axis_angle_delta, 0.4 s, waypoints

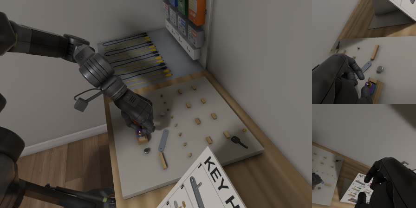R 298 46 563, 0 0 -100, 100 0 0, 11, tips 18 29 106, 17 65 108, 6 44 74, -10 40 66, -21 39 60. L 373 152 69, 0 1 -100, -89 45 1, 6, tips 18 -32 106, 18 -62 108, 7 -44 73, -10 -42 63, -21 -39 58. Base. Camera 472 -204 533, -8 71 -70, 99 -1 -12

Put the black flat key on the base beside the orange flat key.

right position: 0.0 0.0 0.0; gripper: 1.1; thumb: 0.0 -0.1 0.0; index: 0.0 0.0 0.0; middle: 0.0 0.0 0.1; ring: 0.0 0.1 0.0; little: 0.1 0.0 0.0
left position: 3.9 -0.4 2.7; rotation: -0.04 -0.01 1.00 8.9; gripper: 0.6; thumb: 0.0 0.0 0.0; index: 0.0 0.0 0.0; middle: 0.0 0.0 0.1; ring: 0.0 0.1 0.2; little: 0.0 0.0 0.2
base: 0.0 0.0 0.0
